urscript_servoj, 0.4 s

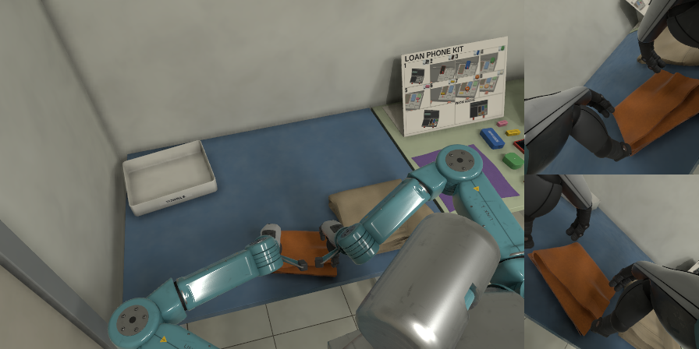R joints 113 13 -103 123 61 -94 121, 444 -17 886, 0 1 -100, 99 -16 0, 69, tips 15 5 124, 21 89 125, 4 89 126. L joints 100 50 -92 131 49 -70 69, 490 127 891, 6 -3 -100, -94 34 -7, 65, tips 15 -7 124, 21 -87 125, 4 -87 126. Torso joints 203. Base. Camera 4 278 1781, 64 -18 -75, -33 -94 -6
servoj([1.9782, 0.2312, -1.7947, 2.1471, 1.0592, -1.6378, 2.1031]) # right
rq_move(71) # right
set_thumb([0.015, 0.005, 0.124]) # right
set_index([0.021, 0.089, 0.125]) # right
set_middle([0.004, 0.089, 0.126]) # right
servoj([1.7540, 0.8753, -1.6074, 2.2945, 0.8490, -1.2195, 1.2027]) # left
rq_move(83) # left
set_thumb([0.015, -0.007, 0.124]) # left
set_index([0.021, -0.087, 0.125]) # left
set_middle([0.004, -0.087, 0.126]) # left
set_torso([0.203])
set_base([0.000, 0.000, 0.0000])

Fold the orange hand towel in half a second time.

servoj([1.9242, 0.2503, -1.7773, 2.0901, 1.1357, -1.6195, 2.1023]) # right
rq_move(72) # right
set_thumb([0.015, 0.005, 0.125]) # right
servoj([1.7519, 0.9209, -1.6035, 2.2820, 0.8666, -1.1843, 1.1526]) # left
rq_move(82) # left
set_middle([0.004, -0.086, 0.126]) # left
